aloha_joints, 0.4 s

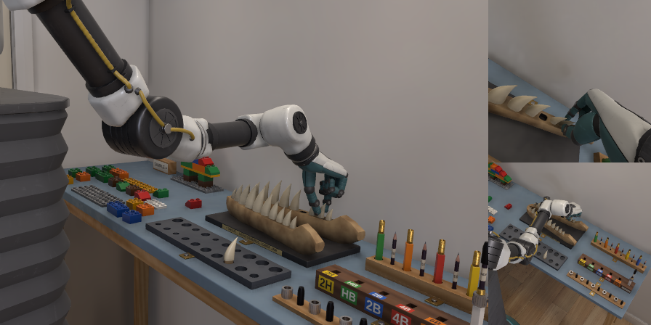R joints 33 3 57 -14 -49 23, 639 -298 878, 10 -4 -99, 94 -32 11, 1, tips 15 35 124, 16 57 126, 7 45 63, -10 43 56, -22 41 51. Torso joints 448. Base. Camera -357 -817 1195, 79 58 -20, 60 -80 4
[0.570, 0.052, 0.993, -0.242, -0.853, 0.409, 0.01, 0.015, 0.035, 0.124, 0.016, 0.057, 0.126, 0.007, 0.045, 0.063, -0.010, 0.043, 0.056, -0.022, 0.041, 0.051, 0.448, 0.000, 0.000, 0.000]

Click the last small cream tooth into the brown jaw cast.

[0.502, 0.057, 1.227, -0.146, -1.003, 0.267, 0.09, 0.015, 0.029, 0.124, 0.015, 0.064, 0.126, 0.007, 0.043, 0.070, -0.010, 0.040, 0.062, -0.021, 0.039, 0.056, 0.448, 0.000, 0.000, 0.000]
